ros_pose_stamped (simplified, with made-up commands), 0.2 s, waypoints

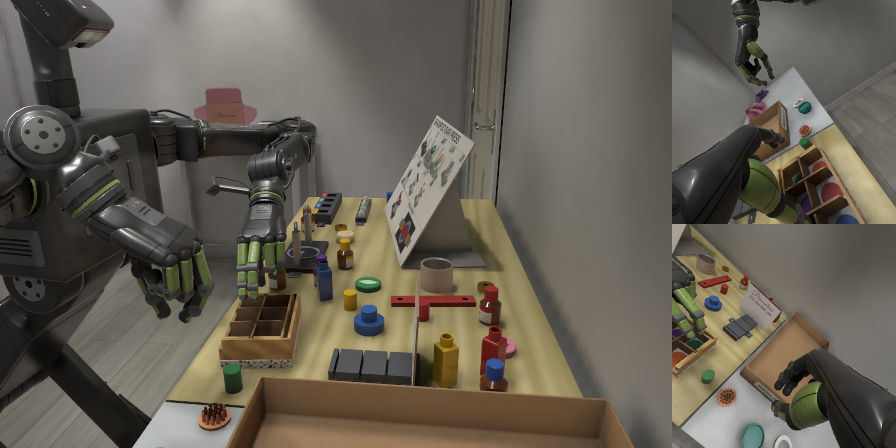R 380 -268 1023, -1 0 -100, 97 25 0, 12, tips 15 33 125, 23 60 125, 6 60 126, -10 40 66, -21 39 60. L 364 -24 931, 8 -26 -96, -24 93 -27, 96, tips 15 11 123, 23 -105 124, 6 -106 125, -10 -40 66, -22 -39 60. Base. Camera 711 -730 1306, -26 91 -33, 96 27 -3
right_pose: {position: {x: 0.3802, y: -0.2682, z: 1.0234}, orientation: {x: -0.613, y: -0.790, z: 0.000, w: 0.003}}
right_gripper: {position: 0.0121}
right_thumb: {thumb_x: 0.0151, thumb_y: 0.0332, thumb_z: 0.1245}
right_index: {index_x: 0.0234, index_y: 0.0602, index_z: 0.1252}
right_middle: {middle_x: 0.0058, middle_y: 0.0604, middle_z: 0.1256}
right_ring: {ring_x: -0.0097, ring_y: 0.0404, ring_z: 0.0661}
right_little: {little_x: -0.0214, little_y: 0.0391, little_z: 0.0598}
left_pose: {position: {x: 0.3641, y: -0.0238, z: 0.9314}, orientation: {x: -0.125, y: 0.982, z: -0.136, w: 0.023}}
left_gripper: {position: 0.0960}
left_thumb: {thumb_x: 0.0152, thumb_y: 0.0113, thumb_z: 0.1233}
left_index: {index_x: 0.0234, index_y: -0.1051, index_z: 0.1244}
left_middle: {middle_x: 0.0059, middle_y: -0.1060, middle_z: 0.1248}
left_ring: {ring_x: -0.0098, ring_y: -0.0398, ring_z: 0.0663}
left_little: {little_x: -0.0217, little_y: -0.0386, little_z: 0.0598}
base: {forward: 0.0000, left: 0.0000, turn_left: 0.000}

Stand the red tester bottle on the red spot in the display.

right_pose: {position: {x: 0.3800, y: -0.2682, z: 1.0235}, orientation: {x: -0.613, y: -0.790, z: 0.000, w: 0.003}}
right_thumb: {thumb_x: 0.0151, thumb_y: 0.0326, thumb_z: 0.1244}
right_index: {index_x: 0.0235, index_y: 0.0610, index_z: 0.1254}
right_middle: {middle_x: 0.0057, middle_y: 0.0609, middle_z: 0.1260}
right_ring: {ring_x: -0.0097, ring_y: 0.0404, ring_z: 0.0654}
right_little: {little_x: -0.0214, little_y: 0.0395, little_z: 0.0591}
left_pose: {position: {x: 0.3744, y: -0.0196, z: 0.9497}, orientation: {x: -0.139, y: 0.981, z: -0.135, w: 0.028}}
left_gripper: {position: 0.0751}
left_thumb: {thumb_x: 0.0152, thumb_y: -0.0023, thumb_z: 0.1241}
left_index: {index_x: 0.0233, index_y: -0.0891, index_z: 0.1252}
left_middle: {middle_x: 0.0059, middle_y: -0.0914, middle_z: 0.1249}
left_ring: {ring_x: -0.0099, ring_y: -0.0398, ring_z: 0.0663}
left_little: {little_x: -0.0219, little_y: -0.0386, little_z: 0.0603}
